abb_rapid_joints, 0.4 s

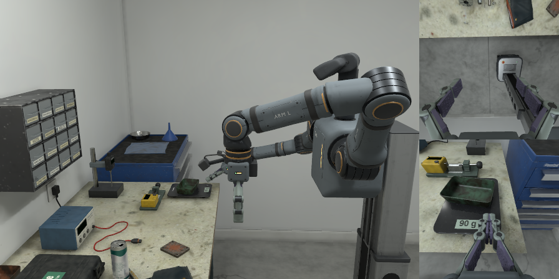R joints -6 62 68 106 -26 131, 551 -612 59, 82 0 -57, 0 -100 0, 0. L joints 0 137 117 134 -71 19, 402 336 339, 0 0 -100, 0 -100 0, 106. Torso joints 793. Camera 407 1204 767, 7 -96 -26, -100 -7 -2
T_ROB_R: MoveAbsJ [-6.2,61.9,67.8,105.9,-26.2,131.3], vmax, fine, tool0;
T_ROB_R: g_MoveTo 0.0;
T_ROB_L: MoveAbsJ [0.3,137.4,116.9,134.2,-70.8,18.9], vmax, fine, tool0;
T_ROB_L: g_MoveTo 106.0;
Set_torso [792.5];

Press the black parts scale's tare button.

T_ROB_R: MoveAbsJ [-4.8,59.7,65.9,105.5,-26.8,128.9], vmax, fine, tool0;
T_ROB_L: MoveAbsJ [0.4,137.4,117.0,134.2,-70.9,19.0], vmax, fine, tool0;
